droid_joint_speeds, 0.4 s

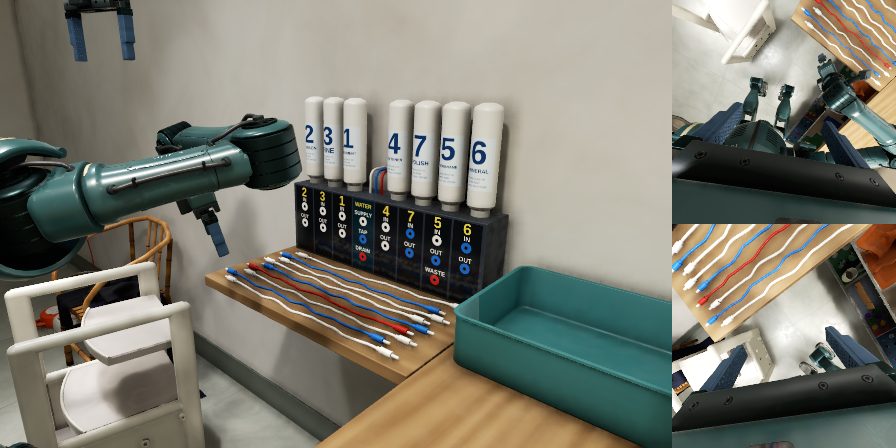R joints 109 55 -102 124 -95 89 -69, 416 -226 959, 24 -12 -96, -66 -75 -7, 110. L joints 153 -11 -113 42 -22 115 -124, 347 -62 1313, 0 0 -100, 0 -100 0, 110. Torso joints 336. Base. Camera -327 -829 1273, 87 39 -29, 41 -91 -1

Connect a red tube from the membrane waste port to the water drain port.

[0.09, -0.05, -0.14, 0.01, -0.17, 0.10, -0.04, 0.00, 0.00, 0.00, 0.00, 0.01, 0.00, -0.01, 0.00, 0.00, 0.002, 0.000, 0.000, 0.000]
